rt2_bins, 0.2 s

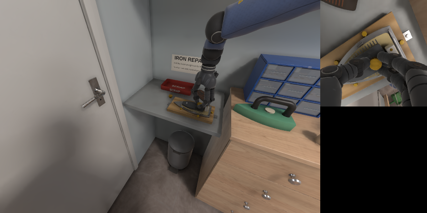R 693 -39 926, -1 0 -100, -70 -71 1, 12, tips 0 -18 175, 15 16 177, -15 18 178. Base. Camera 139 21 1302, 75 23 -62, 28 -96 0

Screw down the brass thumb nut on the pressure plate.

0 129 127 127 129 127 50 255 128 128 128 128 128 128 128 128 128 128 128 128
